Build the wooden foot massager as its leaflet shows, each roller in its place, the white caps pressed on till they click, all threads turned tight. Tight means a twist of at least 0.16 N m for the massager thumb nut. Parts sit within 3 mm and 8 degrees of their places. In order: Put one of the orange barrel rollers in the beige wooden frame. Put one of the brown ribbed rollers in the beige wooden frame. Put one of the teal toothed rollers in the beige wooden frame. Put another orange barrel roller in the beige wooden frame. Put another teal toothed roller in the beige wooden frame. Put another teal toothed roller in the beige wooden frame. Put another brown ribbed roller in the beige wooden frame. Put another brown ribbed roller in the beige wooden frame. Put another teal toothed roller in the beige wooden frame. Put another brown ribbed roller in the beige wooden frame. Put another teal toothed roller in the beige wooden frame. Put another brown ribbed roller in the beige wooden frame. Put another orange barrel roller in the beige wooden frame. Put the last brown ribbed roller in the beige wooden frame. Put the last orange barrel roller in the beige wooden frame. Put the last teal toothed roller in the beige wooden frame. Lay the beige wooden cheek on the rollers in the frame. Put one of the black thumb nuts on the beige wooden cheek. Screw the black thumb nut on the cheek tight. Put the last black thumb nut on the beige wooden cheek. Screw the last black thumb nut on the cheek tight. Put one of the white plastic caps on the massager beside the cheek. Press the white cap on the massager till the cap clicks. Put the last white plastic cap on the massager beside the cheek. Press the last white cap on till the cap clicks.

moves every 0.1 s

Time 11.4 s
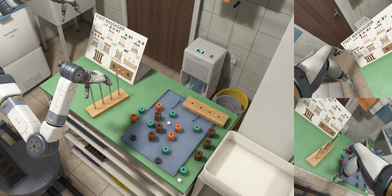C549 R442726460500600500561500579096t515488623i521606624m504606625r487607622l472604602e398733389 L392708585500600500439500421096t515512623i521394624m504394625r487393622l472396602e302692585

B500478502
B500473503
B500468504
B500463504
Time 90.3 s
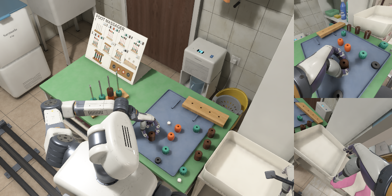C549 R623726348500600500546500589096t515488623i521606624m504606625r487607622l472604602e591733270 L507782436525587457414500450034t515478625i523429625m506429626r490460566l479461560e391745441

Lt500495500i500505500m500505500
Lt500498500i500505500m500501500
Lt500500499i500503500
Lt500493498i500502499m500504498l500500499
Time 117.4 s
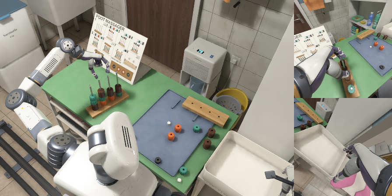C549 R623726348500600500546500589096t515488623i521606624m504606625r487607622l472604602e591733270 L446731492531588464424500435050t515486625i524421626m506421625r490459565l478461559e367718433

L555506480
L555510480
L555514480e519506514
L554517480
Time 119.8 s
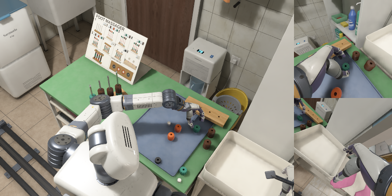C549 R623726348500600500546500589096t515488623i521606624m504606625r487607622l472604602e591733270 L566776450532587462423500436050t515486625i524421626m506421625r490460566l478461559e448743447

L503517500
hold
hold
hold
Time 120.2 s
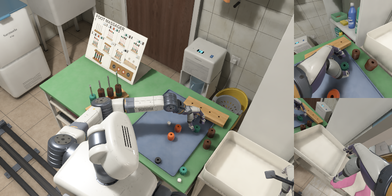C549 R623726348500600500546500589096t515488623i521606624m504606625r487607622l472604602e591733270 L566781450532587462424500435050t515486625i524421626m506421625r490460566l478461559e449745446

L499508500t500495500i500505500m500505500e499500500
L499515500
L499517500t500495500i500506500m500505500
L500512500t500495500i500506500m500505500
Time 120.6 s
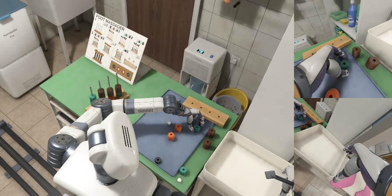C549 R623726348500600500546500589096t515488623i521606624m504606625r487607622l472604602e591733270 L566785450532587462424500435041t515481625i524426626m506425625r490460566l478461559e449746445

L500506500t500495500i500506500m500505500
Lt500495500i500506500m500505500
Lt500494500i500506500m500505500
Lt500499500i500504500m500502500
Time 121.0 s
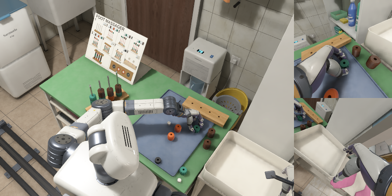C549 R623726348500600500546500589096t515488623i521606624m504606625r487607622l472604602e591733270 L566786450532587462424500435031t515477625i524432626m506430625r490460566l478461559e449747445

Lt500493498i499503499m500502499
Lt500488497i499505498m500504498r500500497l501499498
Lt501483496i499507498m500506498
L500498500t501485496r500500497l501499497
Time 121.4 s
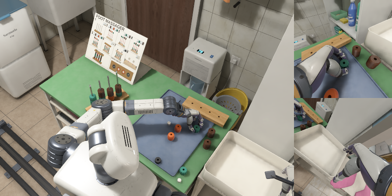C549 R623726348500600500546500589096t515488623i521606624m504606625r487607622l472604602e591733270 L566787450532587462424500435029t515476624i524433626m506431625r490460563l479460558e449747445

L500490500t501485496i499508498m500507498r500500497
L499479501l500500498
L491468504r500500497l500500498
L481462508
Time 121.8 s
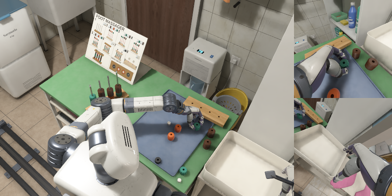C549 R623726348500600500546500589096t515488623i521606624m504606625r487607622l472604602e591733270 L565780450532587462424500435028t515475624i524433626m507431625r490460561l479460555e447744446

L466466515r500499497l500499498
L456471519e459485514
L449476522t502486497r500499498l500499498
L449476522
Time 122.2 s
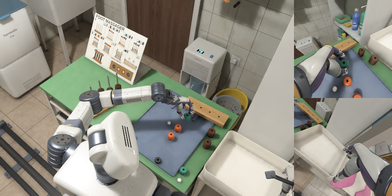C549 R623726348500600500546500589096t515488623i521606624m504606625r487607622l472604602e591733270 L550768457533587462424501435028t515475624i524433626m507431625r490459558l478459553e433739451

L449477522r499499498l500499498
L449477522
L450477521
L449477522e457485499
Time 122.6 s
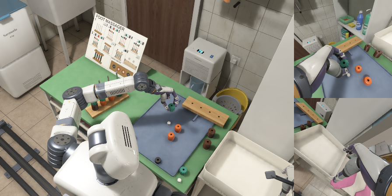C549 R623726348500600500546500589096t515488623i521606624m504606625r487607622l472604602e591733270 L529759465533587462424500435028t516475624i524433625m507431625r490458556l478458551e415735452

L449477522
L449477522
L450476521
L450477522
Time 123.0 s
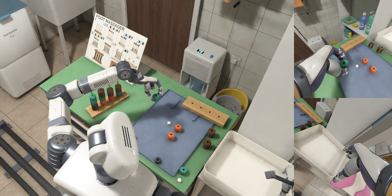C549 R623726348500600500546500589096t515488623i521606624m504606625r487607622l472604602e591733270 L509749473533587462424500435028t516475624i524433625m507431625r490458556l478458551e399729450

L449477522
L449477522
L450477522
L449478522e474486489
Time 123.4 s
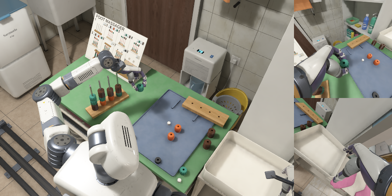C549 R623726348500600500546500589096t515488623i521606624m504606625r487607622l472604602e591733270 L489740481533587462424500435028t516475624i524433625m507431625r490458556l478458551e387725445

L449481522e476487489
L447482523e478488489
L447485523
L447485523
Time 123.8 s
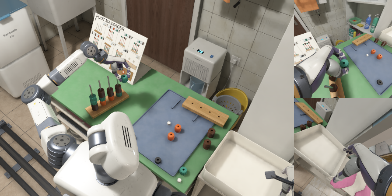C549 R623726348500600500546500589096t515488623i521606624m504606625r487607622l472604602e591733270 L469733490533587462424501435028t516475624i524433625m507431625r490458556l478458551e378721441

L450488522
L454490520
L466499515
L479507509
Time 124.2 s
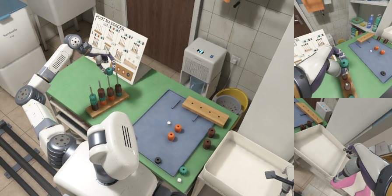C549 R623726348500600500546500589096t515488623i521606624m504606625r487607622l472604602e591733270 L451729497533587462424501435028t516475624i524433625m507431625r490458556l478458551e374719438

L491510504
hold
hold
hold
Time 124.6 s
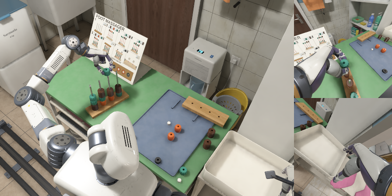C549 R623726348500600500546500589096t515488623i521606624m504606625r487607622l472604602e591733270 L449732498532587462424500435028t516475624i524433625m507431625r490458556l478458551e373720438

L500502500501500501500
L501503499502500502500
L501505499503500503500
L502505499503500502500
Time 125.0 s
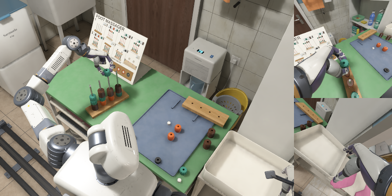C549 R623726348500600500546500589096t515488623i521606624m504606625r487607622l472604602e591733270 L449733498530589465424500435028t516475624i524433625m507431625r490458556l478458551e373720437

L501506500503500502500
L501507500
L501509500
L500513500
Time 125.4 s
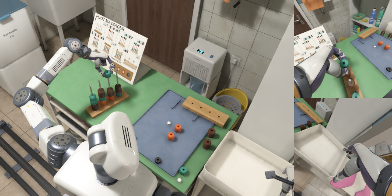C549 R623726348500600500546500589096t515488623i521606624m504606625r487607622l472604602e591733270 L449736498529590466424500435028t516475624i524433625m507431625r490458556l478458551e372720437

L500521500
L500531500
L500540500e494506494
L499544500
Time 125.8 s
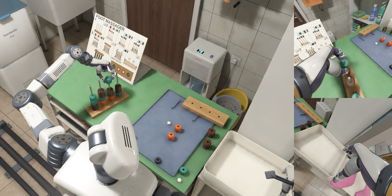C549 R623726348500600500546500589096t515488623i521606624m504606625r487607622l472604602e591733270 L449749498529590466424500436028t516475624i524433625m507431625r490458556l478458551e370723435

L499539500
L500529500
L500515500
hold
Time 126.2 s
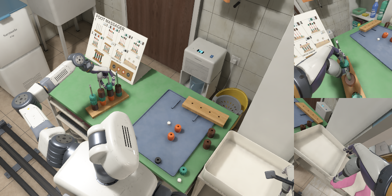C549 R623726348500600500546500589096t515488623i521606624m504606625r487607622l472604602e591733270 L449759498529590466424500436028t516475624i524433625m507431625r490458556l478458551e369725434

hold
hold
L500500500
Lt501489498i499506499m500506498r500499500
Lt500496499i499502499m500502499
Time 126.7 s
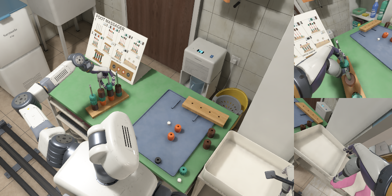C549 R623726348500600500546500589096t515488623i521606624m504606625r487607622l472604602e591733270 L449759498529590466424500435029t516476624i524433626m507431625r490458556l478458551e369725434

L500501500t500501500i500499500m500499500r500501500
L500500500t500503500i500497500m500497500r500501500
L499498501t500505500i500495500m500495500
L495490506t500510500i500488500m500489500r500500503l501502502
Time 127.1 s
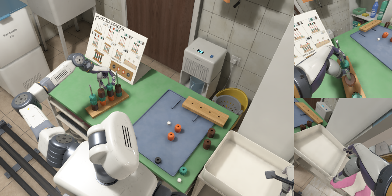C549 R623726348500600500546500589096t515488623i521606624m504606625r487607622l472604602e591733270 L449759499529590466424500435037t516480624i524428626m507427625r490459556l478458551e369725434

L491481511t500507500i499491500m500492500r500501504l500501503
L487470516m500496500r500501507l501502506
L487461517l500500504
L496451510r500501503l500500502
